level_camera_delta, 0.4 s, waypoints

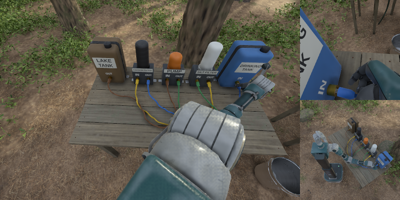R 573 593 497, -20 71 67, 92 38 -12, 25, tips 15 19 124, 15 74 125, 7 44 74, -10 40 66, -22 39 59. Base. Head -53 56. Camera 1460, 0 83 56, 100 0 0

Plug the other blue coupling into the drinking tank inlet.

R502502489514496500501t500500500m500500499r500500500l500500500 B500500501
